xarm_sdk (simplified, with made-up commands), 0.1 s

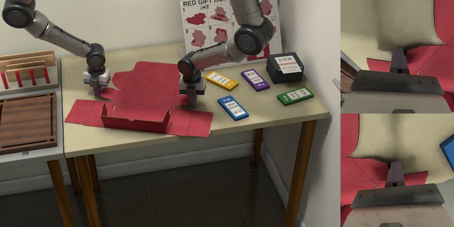R 139 -171 20, 0 -7 -100, -6 -100 7, 0. L 162 217 20, 1 7 -100, -6 -100 -7, 0. Base. Camera -1354 -324 1216, 76 13 -64, 14 -99 -3
right.set_servo_cartesian([138.5, -171.2, 19.5, 175.9, 0.0, -3.2])
right.set_gripper_position(0)
left.set_servo_cartesian([162.4, 216.8, 19.9, -175.9, -0.2, -3.3])
left.set_gripper_position(0)
base.move(0.0, 0.0, 0.0)

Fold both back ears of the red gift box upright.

right.set_servo_cartesian([138.8, -171.3, 16.5, 175.7, -0.1, -3.2])
right.set_gripper_position(3)
left.set_servo_cartesian([161.8, 216.7, 17.5, -175.9, -0.3, -3.3])
left.set_gripper_position(3)
base.move(0.0, 0.1, 0.0)
